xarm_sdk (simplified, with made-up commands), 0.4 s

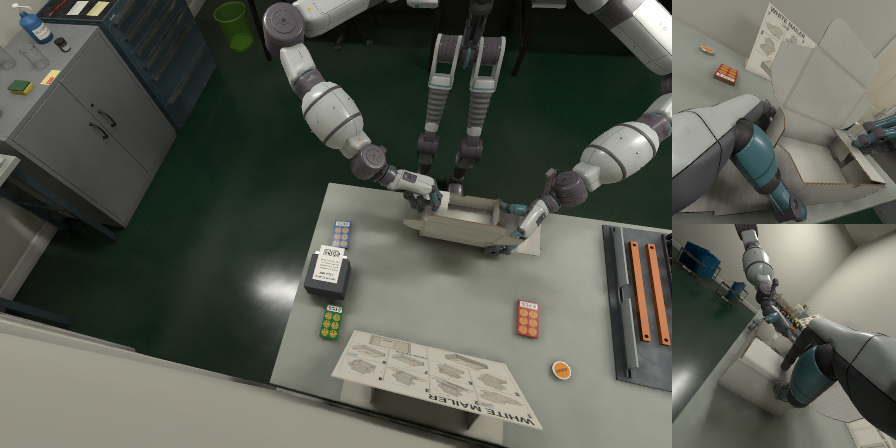R 686 -71 89, 19 36 -91, 4 93 37, 12, tips 22 34 152, 24 79 153, 9 54 89. L 684 127 29, 3 -90 -44, -100 -4 0, 119, tips 20 25 145, 30 -144 143, 6 -136 151. Base. Camera 1284 -102 1094, -43 -21 -88, -24 96 -12
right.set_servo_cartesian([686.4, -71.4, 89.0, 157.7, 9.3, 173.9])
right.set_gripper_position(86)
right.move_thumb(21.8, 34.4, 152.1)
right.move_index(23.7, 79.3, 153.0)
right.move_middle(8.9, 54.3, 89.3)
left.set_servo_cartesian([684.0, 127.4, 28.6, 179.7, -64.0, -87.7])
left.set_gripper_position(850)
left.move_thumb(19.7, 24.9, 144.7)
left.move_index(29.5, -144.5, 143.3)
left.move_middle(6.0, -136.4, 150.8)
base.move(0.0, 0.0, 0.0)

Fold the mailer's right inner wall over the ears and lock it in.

right.set_servo_cartesian([685.2, -71.4, 88.5, 157.6, 9.3, 173.9])
right.set_gripper_position(72)
right.move_thumb(22.1, 36.4, 152.3)
right.move_index(23.5, 82.0, 153.6)
right.move_middle(8.9, 54.4, 83.2)
left.set_servo_cartesian([683.3, 125.4, 29.0, 179.8, -64.0, -87.9])
left.move_thumb(22.0, 2.4, 151.2)
left.move_index(29.8, -130.7, 149.1)
left.move_middle(5.8, -126.9, 152.1)
base.move(-0.2, -0.1, 0.0)
